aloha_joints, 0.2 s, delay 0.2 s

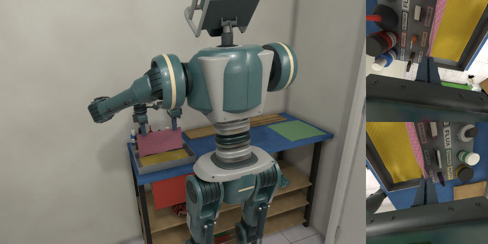R joints 71 -5 -91 58 74 -81 -24, 482 80 139, 0 0 -100, 100 -1 0, 2. L joints 56 46 -69 90 67 -86 -50, 480 253 140, -1 0 -100, -100 1 1, 2. Torso joints 505. Base. Camera -747 416 685, 88 -28 -37, -32 -94 -6
[0.980, 0.794, -1.204, 1.576, 1.177, -1.503, -0.864, 0.02, 1.244, -0.095, -1.595, 1.017, 1.286, -1.408, -0.420, 0.02, 0.505, 0.000, 0.000, 0.000]

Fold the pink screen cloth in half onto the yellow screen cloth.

[0.973, 0.797, -1.206, 1.582, 1.172, -1.497, -0.861, 0.00, 1.240, -0.095, -1.597, 1.024, 1.282, -1.406, -0.412, 0.00, 0.505, 0.000, 0.000, 0.000]
